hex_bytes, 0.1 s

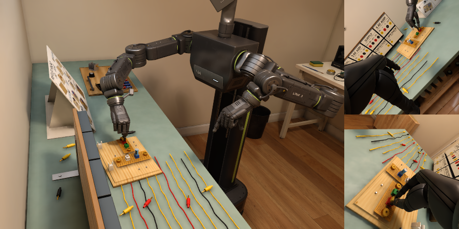R -141 613 930, 1 100 -1, 47 -1 -88, 0, tips 13 31 104, 14 47 106, 6 36 62, -8 34 56, -18 32 50. L 230 498 829, 0 100 0, 97 0 23, 60, tips 13 11 103, 13 -88 104, 5 -36 62, -9 -33 56, -18 -33 51. Base. Camera 679, 4 48 88, 100 -8 0

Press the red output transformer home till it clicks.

8017F580A800800800FFF7F373D8577DD8C18637F380081A80080080D80080080D800800800800800800407800800800800800800800800800800800800800800800800800800
